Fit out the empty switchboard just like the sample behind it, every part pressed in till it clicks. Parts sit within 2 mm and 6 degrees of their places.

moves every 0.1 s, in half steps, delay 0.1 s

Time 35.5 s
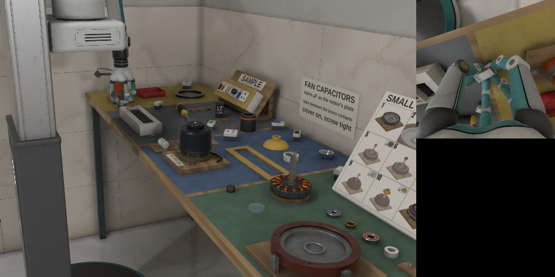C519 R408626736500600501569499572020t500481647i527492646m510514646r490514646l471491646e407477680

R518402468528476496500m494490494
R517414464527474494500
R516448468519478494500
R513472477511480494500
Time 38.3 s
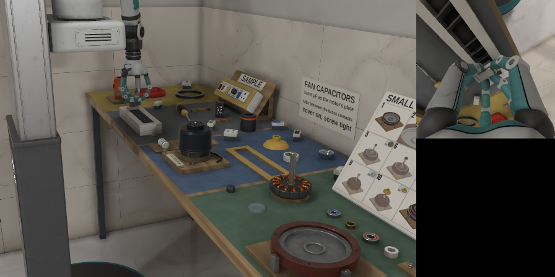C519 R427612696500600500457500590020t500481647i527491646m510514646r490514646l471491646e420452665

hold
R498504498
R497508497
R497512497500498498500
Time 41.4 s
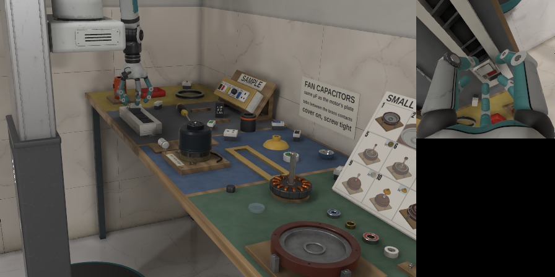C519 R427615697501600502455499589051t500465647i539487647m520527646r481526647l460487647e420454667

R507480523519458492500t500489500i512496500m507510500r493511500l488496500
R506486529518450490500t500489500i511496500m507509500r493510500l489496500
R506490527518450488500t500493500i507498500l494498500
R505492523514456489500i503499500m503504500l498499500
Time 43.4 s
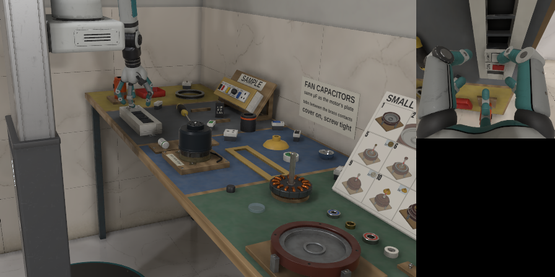C519 R428617705504598521413494549088t500448647i544486643m531542646r470542646l450484647e421457669

R504510507
R503490503514500497500i519493506
R502462500518500496500i518493504
R505444487523504495500t500503500i497500500m498498500r502497500l503501500
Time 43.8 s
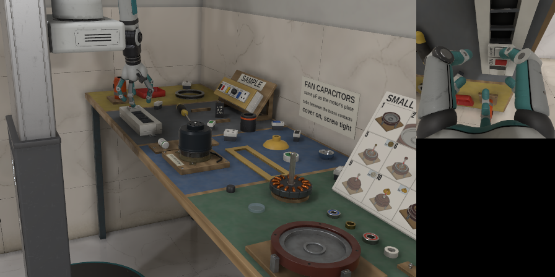C519 R429614706505597524413493549088t500448647i555482650m531542646r470542646l450484647e420455667

R515446474533508493500t500505500i504499496m497496500r503496500l505502500
R530468461539514492500
R553488444539522492500t500505500i505499497m497496500r503496500l505502500
R572498427533530493500t500504500i498501499m497496500r502496500l504501500
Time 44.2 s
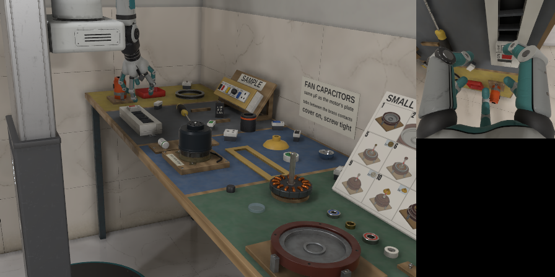C519 R434605701513588546417485553079t500453647i560480647m528539647r472539647l454485647e422448662

R584500416522536497500i492503500m498497500r502497500
R592500415512542499500i490503500
R594498416507544503500i489504500
R595498420505544503500i489504500
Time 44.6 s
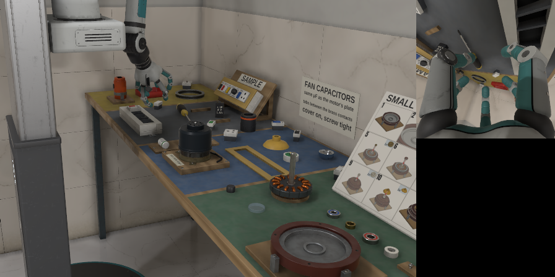C519 R454604683529581552435477572072t500456647i553483647m526536647r474536647l457486647e438452659

R598498424505544503500t500501500i499500500m499498500r501498500l503501500
R601500429503544503500t500499500i493502500m500500501r501500500l501500500
R604500433503544503500t500499500m500501500r500501500
R605498436503542503500t500499500m500501500r500501500
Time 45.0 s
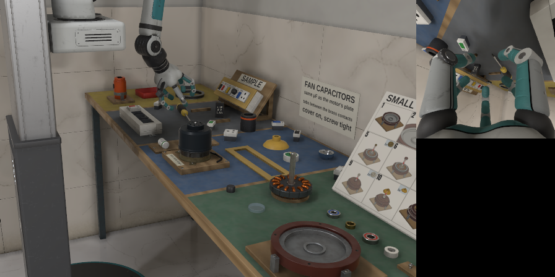C519 R476605666542580542463473589071t500456647i546485647m526535647r475535647l459486647e455453648

R605498438502540502500
R608502442504538501500
R608510448504534501500
R599514454502528502500
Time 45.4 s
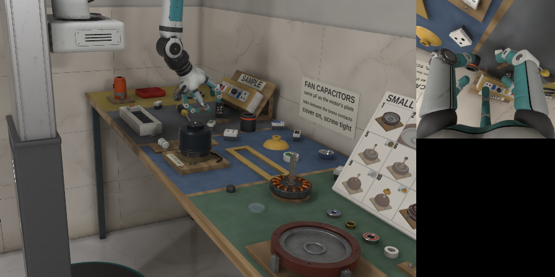C519 R501605653551580531491469595072t500455647i542486647m526536647r475536647l459486647e466453634

R578516465502522502500
R554516476501516504500
R530510487496508511500
R513504493495504513500
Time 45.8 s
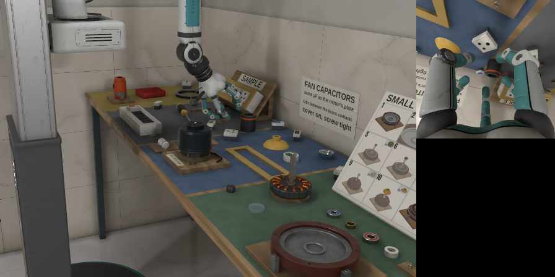C519 R516609646552582524506468595072t500455647i542486647m526536647r475536647l459486647e473456626

hold
hold
hold
hold
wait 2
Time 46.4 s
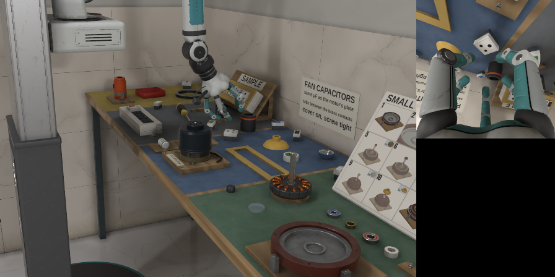C519 R517610646548585522508470595072t500455647i542486647m526536647r475536647l459486647e473456626

R498500498
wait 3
R502502498497500507500
R503506497493500516500
R507514496486502530500
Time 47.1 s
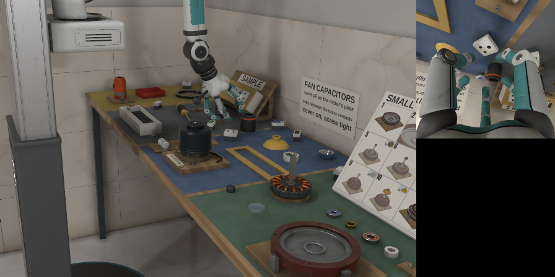C519 R517610646545587521510472596072t500455647i542486647m526536647r475536647l459486647e473456626

R511524496479502545500
R513532495476502552500
R513534495478502550500
R509528496485502536500
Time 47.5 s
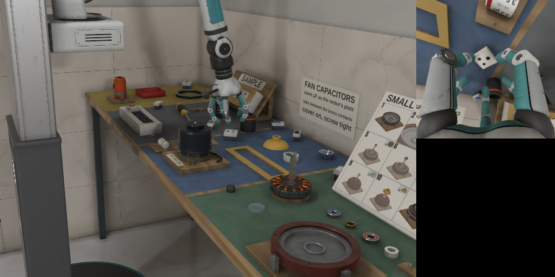C519 R519617645514599506517492598072t500455647i542486647m526536647r475536647l459486647e475459626

R503520497492500520500
R499512496496500509500
hold
hold
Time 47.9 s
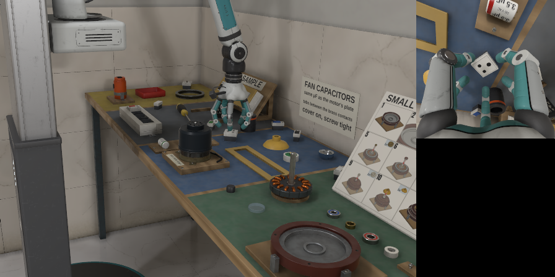C519 R520621645500600500518500598072t500455647i542486647m526536647r475536647l459486647e479466627

hold
R498502498
R497506497
R497512497
R500516498
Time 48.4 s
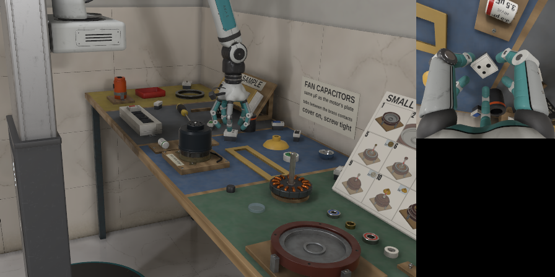C519 R520622645500600500518500598072t500455647i542486647m526536647r475536647l459486647e479467627

R500520498
R498520498t500502500i498501500m499498500r501498500l502501500
R498514498
R500506498t500505499i493502498m496494498r504494498l507503498
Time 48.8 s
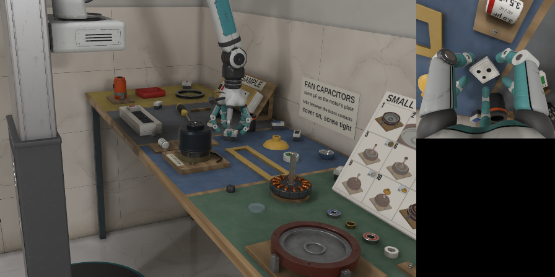C519 R520626644500600500518500598072t500456647i542486647m525536647r475536647l459486647e481471628

Rt500502500i498501500m499498500r501499500l501501500
Rt500503499i496501499m498496499r502497499l504501499
Rt500500501i502499501m501501501r499501501l498499501
hold
Rt500500501i499500501m500500501r500500501l501500501
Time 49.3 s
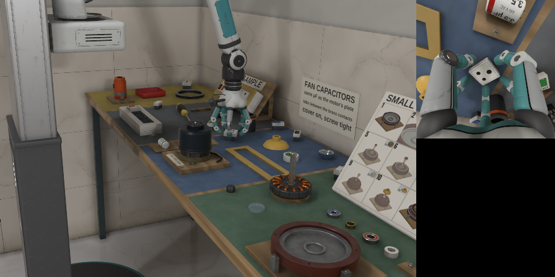C519 R520627644500600500518500598064t500459647i538487647m524532646r477532646l462488647e481472628

Rt500504500i495502500m497496500r502497500l505502500
Rt500506500r503496500
Rt500506500i494502500m497496500r503496500l505502500
Rt500506500i495502500m497496500r503496500l505502500
Rt500506500i495502500m497496500r503496500l505501500
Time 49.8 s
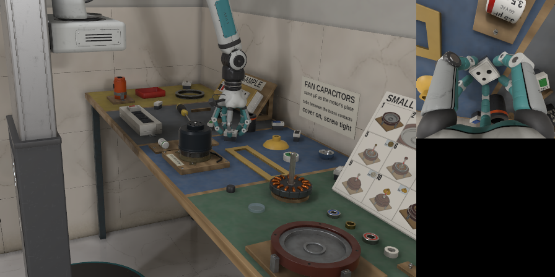C519 R520627644500600500518500598056t500464647i534489647m521529647r479529646l466489647e481472628

Rt500506500i495502500m497496500r503496500l505502500
Rt500501500i495502500m499500500r503496500l505502500
Rt500500499i499500500r500500499l502501500
Rt500506498i495501498m496494498r503495498l505501498
Rt500510497i490503496m494490496r506492496l509502496
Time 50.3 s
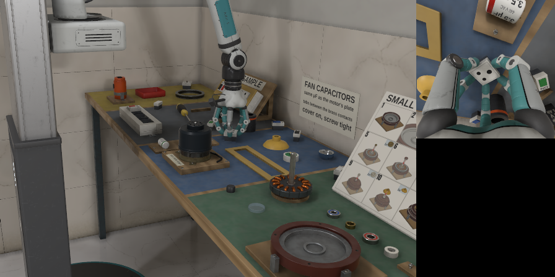C519 R520627644500600500518500598050t500467648i529491648m519527647r481527647l471491647e481472628

Rt500512496i487504494m492487494r508488495l512504494
R498496498i487504494
R496482499503502495500
R494460499506504489500m494489495r506490495l511503495
R484424503512512479500
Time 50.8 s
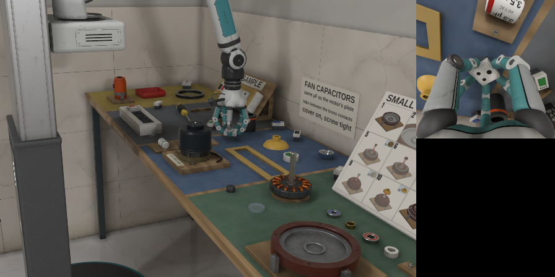C519 R520626645502600501519499598047t500469647i528491647m518526646r482526646l472491646e480470628

R475398505516522472500
R476422503513520475500
R482464504509514486500
R487486507509510494500
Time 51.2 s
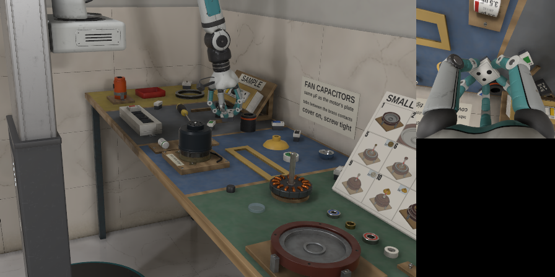C519 R516609646520598509529485595046t500469647i528491647m518526646r482526646l472491646e471452625

R489488504509510494500i488503495r505489496l512502495
R486486501509510494500
R486486501509510494500
R486488501509510494500m495488496
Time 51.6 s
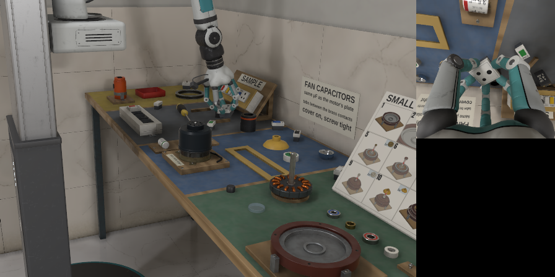C519 R514606647526596513536478591046t500469647i528491647m518526646r482526646l472491646e468449625

R488486503509510492500
R488486503507510492500
R486488501507510492500
R482488504512514491500
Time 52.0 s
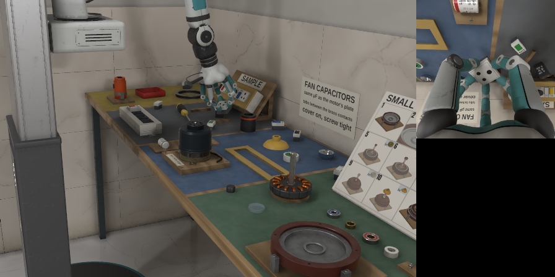C519 R511603648532593516541471587047t500469647i528491647m518526647r482526646l472491646e466447625

R463492510528530490500
R440498515541546489500
R430500519544552497500
R430498519544552507500
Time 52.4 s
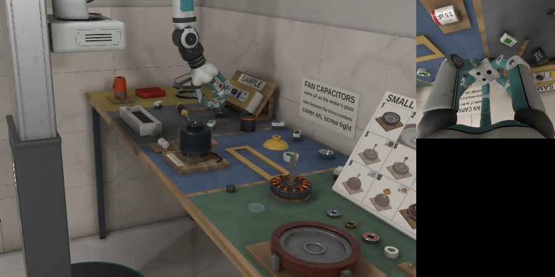C519 R503602651544586525556452567046t500469647i528491647m518525647r482526646l472491646e464447628

R432498517543552517500m496488495r504490496
R432498515538550525500
R433498512533550530500
R433498512528552535500
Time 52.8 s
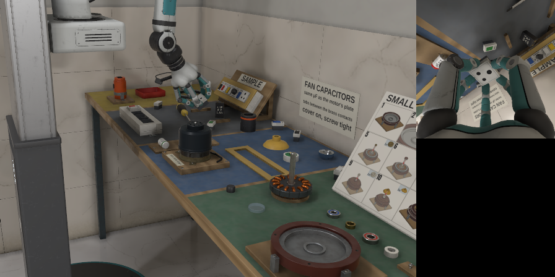C519 R488601656546582533581445523047t500469647i528491647m518525647r482526646l472491646e461448636

R433498512521552540500
R435498510514552544500
R436498508508554545500
R436498508505556542500
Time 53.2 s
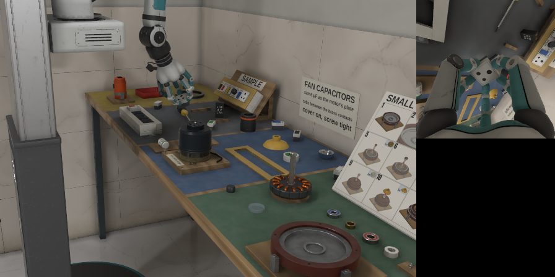C519 R473602659534589530594471480047t500469647i528491647m518525647r482526646l472491646e453444640

R436496508502558538500
R438496505499558535500
R437498503497558531500
R439504503494556528500
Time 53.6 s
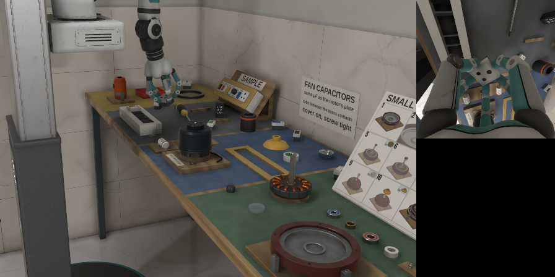C519 R459601660518596520580498440047t500469647i528491647m518525647r482526646l472491646e444439642

R447518501492552522500
R455534499492544518500i487503494m497488495
R469546500487530515500
R482548500483518514500
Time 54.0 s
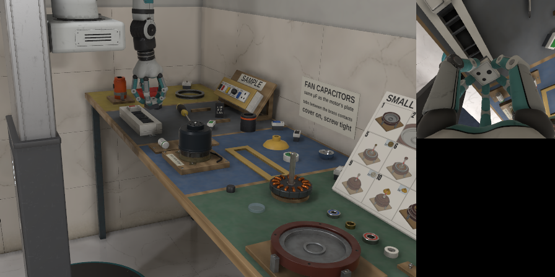C519 R446606661506599510551505414047t500469647i528491647m518525646r482526646l472491646e439442649

R491536498488508509500
R497520497495502503500
R499508496
Rt500512495m497488496r503490497
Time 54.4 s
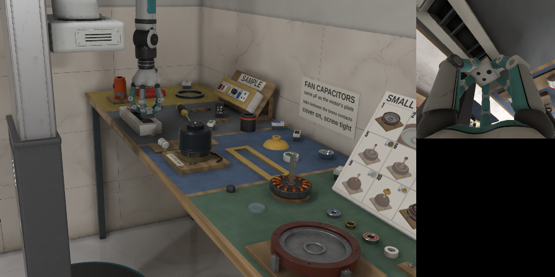C519 R444614661500600500543500410047t500469647i528491646m518525646r482526646l472491646e441450656

hold
hold
hold
R500500498
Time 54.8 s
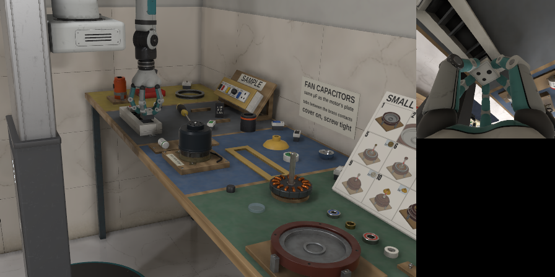C519 R444615661500600500543500410047t500469647i528491646m518525646r482526646l472491646e441450656

R500502498500502500500
R497506497
R497506497
R500506498
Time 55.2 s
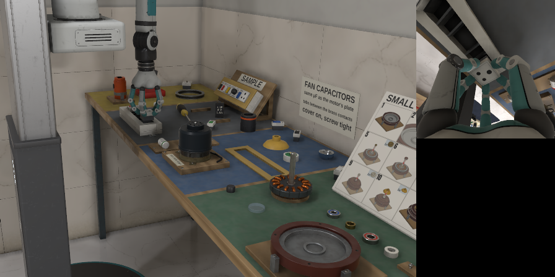C519 R443616660500600500542500409047t500469647i528491646m518525646r482526646l472491646e441451656

R500504498
hold
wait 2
R499500496
R499502496
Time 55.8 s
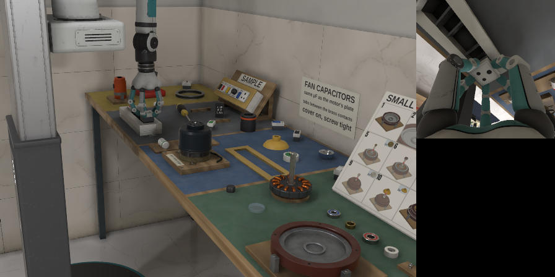C519 R444617661500600500542500409047t500469647i528491646m518525646r482526646l472491646e442452657

R500506498
R500508498
R500508498
R500510498
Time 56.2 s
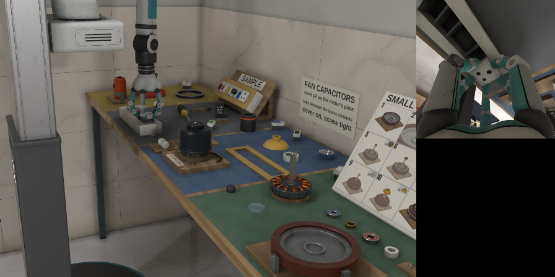C519 R444618660500600500542500409047t500469647i528491646m518525646r482526646l472491646e442454658

R500510498
R500510498
R498508498
hold
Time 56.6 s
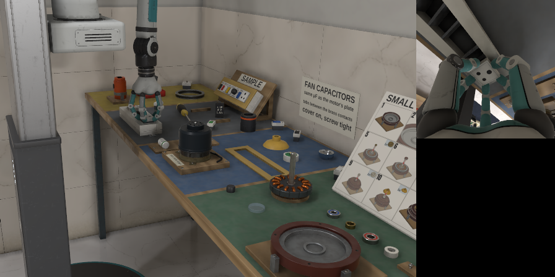C519 R444621660500600500542500409047t500469647i528491646m518525646r482526646l472491646e443456659

hold
R500498498t500510496i488503495m497490497r503491497l511502496
Rt500505498i495501498m499495499r501496499l505501498
Rt500499500i501500500m501500500r500500501l499500500
Rr500501500
Rt500499500m501500500r499501500
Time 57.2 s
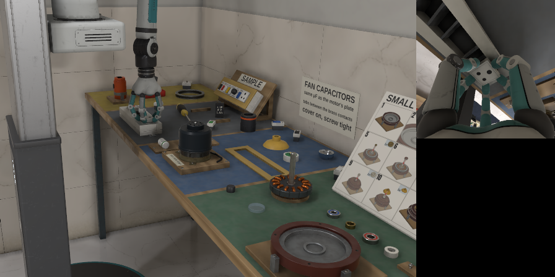C519 R444621660500600500542500409048t500468647i529491647m519526647r482527647l471491647e443457660

Ri500499500m501500500l500499500
R500496498t500498500i501499500m501501500r498501500l498499500
R500490498502502500500t500494499i506498499m504505499r496504499l494497499
R499482496t500492499i509497499m507508499r494507499l490496499
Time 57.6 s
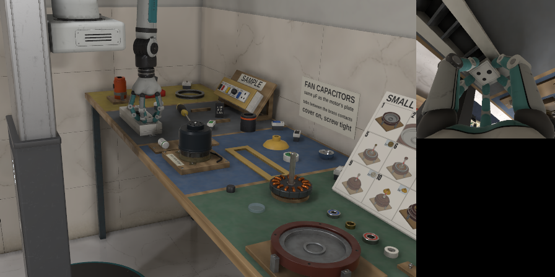C519 R444621661500600500542500409051t500466647i530490647m519527647r481528647l470491647e443457660

R500476498505502497500t500490500i511496500m507509500r493509500l489496500
R504474507511508494500t500490500i512496500m507509500r493509500l488496500
R507476513517518492500t500489500i512496500m506509500r493509500l489497500
R513482524523526491500i509497500l491497500
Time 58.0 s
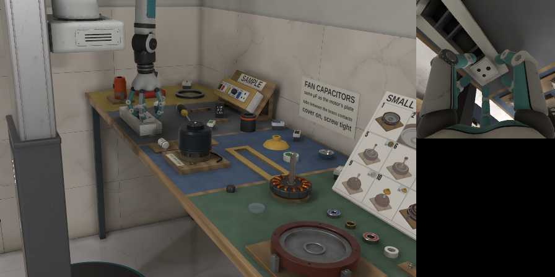C519 R444617661503600504539503408073t500456647i540487646m526536647r474536647l459486646e442452657

R517488529523532491500
R515490530519532494500
R511492522516526497500
R507500513510516500500
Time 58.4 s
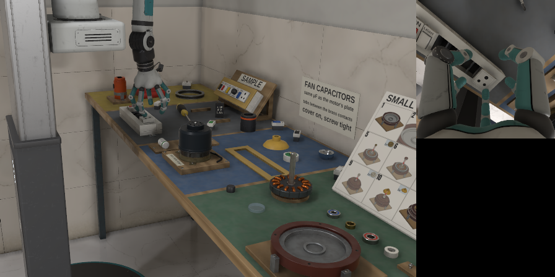C519 R447614667510598517521515403088t500448647i549484646m530542646r470542646l451484646e441451656

R503508503506506499500
R500514498502502500500
R497516497
R497518495
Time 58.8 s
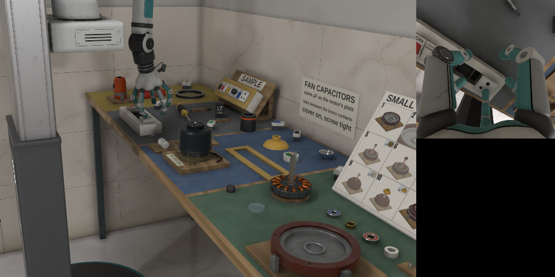C519 R449615670513597522511521403088t500448647i549484646m530542646r469542646l451484646e442453658

R499522496
R500524498r497503503
R502526502r495506505
R503524505r493508506
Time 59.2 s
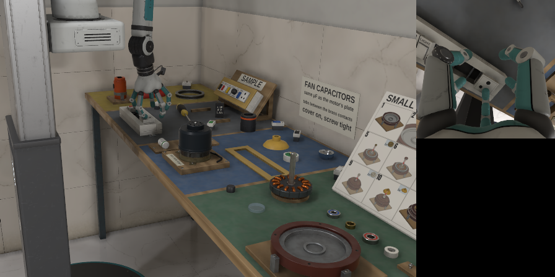C519 R448618669512597520511519402083t500448647i549484646m530542646r474536642l451484646e442455659

R506522507r491511508
Rr489513508
R508522509r487516509
Rr485518509
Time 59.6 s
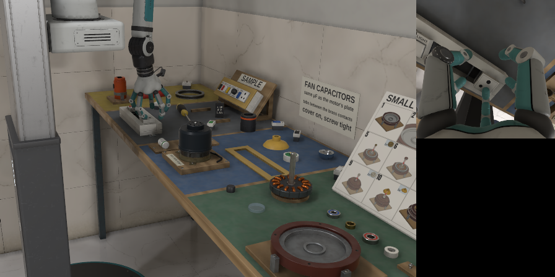C519 R447618668511598519510518402081t500448647i549484646m530542646r476534641l451484646e443456660

Rr485519509
R506520509r484519509
R506510509511500494500r484520508
R508494507512498491500t500502500i499500500m499499500r492509507l501501500
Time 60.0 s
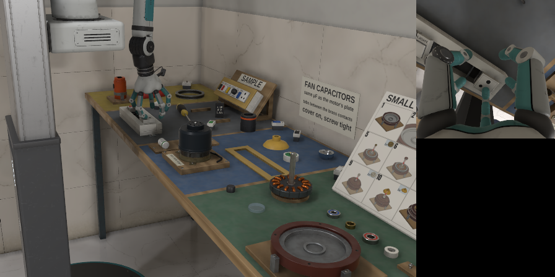C519 R447618668511598518510517402082t500448647i549484646m530542646r475535642l451484646e442455659

R513464501516494488500t500505500i495501500m497496500r499500503l505502500
R521434491517488484500t500509500i492503500m495493500r503496500l508503500
R541424483511476477500t500505500i491503500m494492500l510503500
R563438478504466471500t500505500i496502500m497496500r505495499l504501500
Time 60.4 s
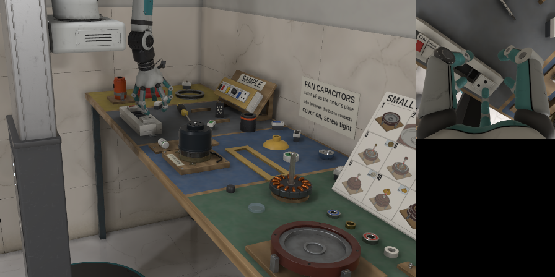C519 R451609669516595526517524404080t500452647i546485646m528539646r471538648l454485646e441448654

R575466480501460465500t500504500i496501500m498496500l504501500
R577490479500458461500t500504499i497501499m498497499r504495498l503501499
R577500479495458458500t500501500i499500500m500499500r501499499l501500500
R575500480491458457500t500502500i498500500m499499500r501498499l501501500
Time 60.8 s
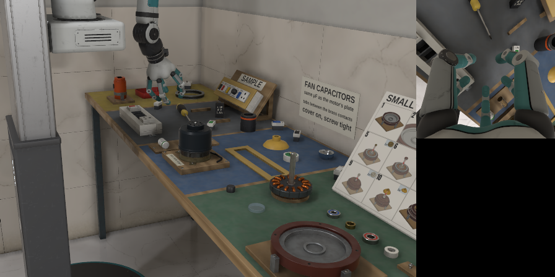C519 R466601665530589535549517414067t500458647i540487646m525534646r476533647l460487646e448444644

R573500480484460463500t500505499i494502499m496495499r503495499l505502499
R567500479479464470500t500501500i500500501m500500501r500500501l500500501
R548500486485474479500r499502501l500500501
R525500491491486486500t500497501m502502501
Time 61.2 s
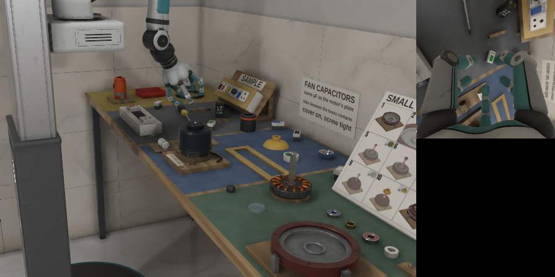C519 R481601662542583537572494431061t500461646i537488646m523531646r478530646l462488646e458448639

R509498496i501500500
hold
hold
R499498496
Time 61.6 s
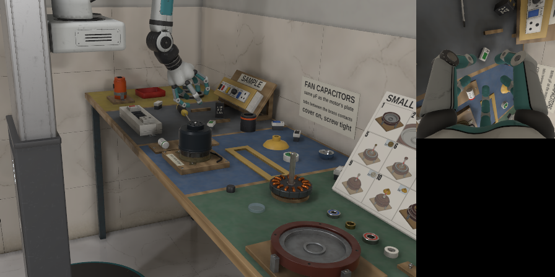C519 R487601660546581536577484438066t500459647i539487647m524533647r476533647l461488647e459448638

hold
B502504502
B505511504
B508518508
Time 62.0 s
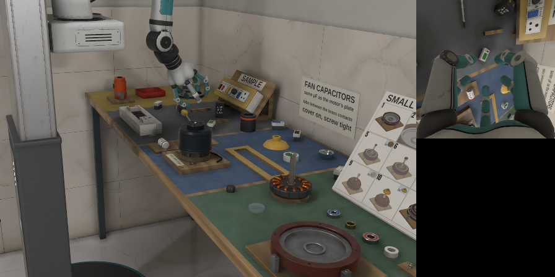C519 R487601661546581536577484439066t500459647i539487647m524533647r476533647l461488647e459448639

B511526511
B514533514
B516539516
B519545519
